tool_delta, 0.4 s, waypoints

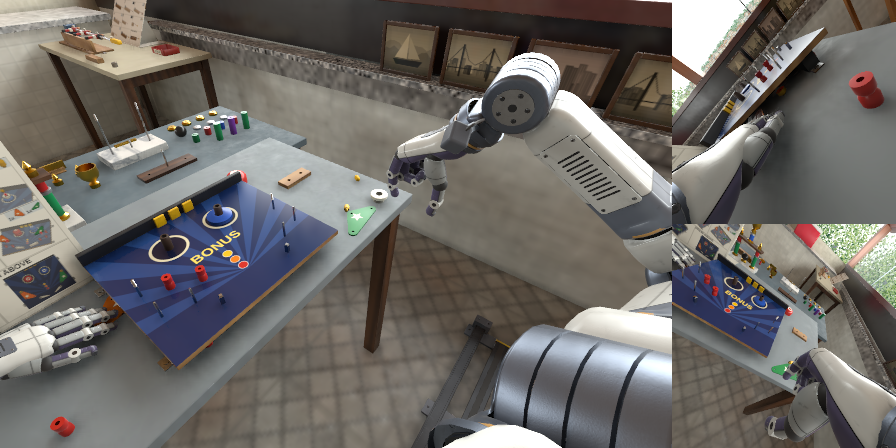R 128 327 452, 0 100 0, -71 0 71, 38, tips 15 11 125, 15 83 126, 6 43 74, -10 40 66, -22 39 60. L -472 568 279, 6 97 23, -64 21 -74, 30, tips 55 -104 74, 26 -143 98, 3 -154 100, -18 -144 99, -40 -123 85. Base. Head -39 40. Camera 1335, 0 65 76, 100 0 0

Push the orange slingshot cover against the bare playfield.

R500501500500500500501t500500500i500500500m500500500r500500499l500500500 L498501482498501500495i501499498m501512512r500500500l500501500 B500500500
